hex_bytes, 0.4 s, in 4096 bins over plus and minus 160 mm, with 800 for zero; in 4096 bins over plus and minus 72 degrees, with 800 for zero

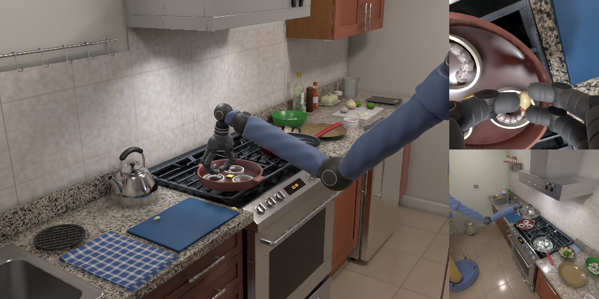R -50 760 1932, -13 99 9, -87 -6 -49, 6, tips 0 -16 159, 15 13 160, -15 13 160. Base. Camera 1780, -1 32 95, 100 3 0

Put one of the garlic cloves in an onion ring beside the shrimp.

6127538F48588A19A6FFF800800800800800800800800800800800800
